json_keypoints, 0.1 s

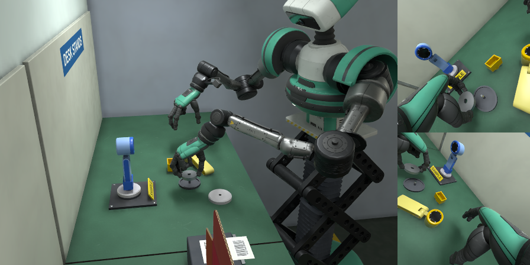R 441 -261 116, -1 -1 -100, 99 11 -1, 89, tips 15 -5 124, 24 99 125, 6 99 125, -10 40 66, -21 39 59. L 539 16 65, -1 0 -100, -90 43 1, 43, tips 15 -17 124, 23 -75 125, 6 -76 125, -10 -43 56, -22 -42 51. Base. Camera 916 1002 666, -35 -85 -40, -92 39 -1
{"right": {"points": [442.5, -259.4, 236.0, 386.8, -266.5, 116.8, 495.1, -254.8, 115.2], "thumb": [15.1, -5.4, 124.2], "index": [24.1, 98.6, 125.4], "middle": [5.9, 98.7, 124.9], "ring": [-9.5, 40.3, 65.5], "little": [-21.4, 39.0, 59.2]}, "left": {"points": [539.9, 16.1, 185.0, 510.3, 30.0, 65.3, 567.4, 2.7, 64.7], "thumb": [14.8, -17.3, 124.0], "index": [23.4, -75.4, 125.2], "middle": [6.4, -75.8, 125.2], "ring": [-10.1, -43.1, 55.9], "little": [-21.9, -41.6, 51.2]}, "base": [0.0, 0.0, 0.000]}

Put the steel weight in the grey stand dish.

{"right": {"points": [442.4, -259.4, 236.0, 386.7, -266.5, 116.8, 495.0, -254.8, 115.3], "thumb": [15.2, -5.3, 124.2], "index": [24.0, 98.5, 125.4], "middle": [5.9, 98.9, 124.9], "ring": [-9.5, 40.1, 64.8], "little": [-21.3, 39.0, 59.3]}, "left": {"points": [539.0, 14.6, 185.2, 516.2, 25.0, 65.4, 559.8, 4.2, 65.0], "thumb": [16.1, -35.3, 120.7], "index": [22.4, -66.2, 123.9], "middle": [6.2, -67.4, 123.1], "ring": [-10.2, -43.4, 55.8], "little": [-21.4, -41.2, 51.6]}, "base": [0.1, -0.1, 0.000]}
